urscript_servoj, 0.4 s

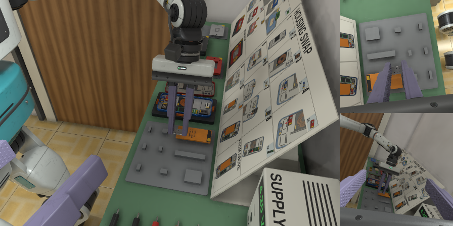R joints 15 48 19 115 -53 76 -59, 402 -205 304, 24 97 -7, 93 -21 29, 128. L joints 93 41 -96 95 -76 70 -39, 489 115 54, 0 -34 -94, -100 0 0, 21. Torso joints 284. Camera 564 -354 533, -15 73 -67, 98 20 0
servoj([0.2594, 0.8419, 0.3299, 2.0111, -0.9170, 1.3292, -1.0288]) # right
rq_move(0) # right
servoj([1.6214, 0.7230, -1.6734, 1.6653, -1.3300, 1.2210, -0.6743]) # left
rq_move(212) # left
set_torso([0.284])

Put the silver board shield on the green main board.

servoj([0.2679, 0.8472, 0.3268, 2.0098, -0.9146, 1.3277, -1.0221]) # right
servoj([1.6162, 0.8820, -1.6710, 1.6024, -1.2824, 1.2850, -0.8965]) # left
rq_move(218) # left
set_torso([0.280])
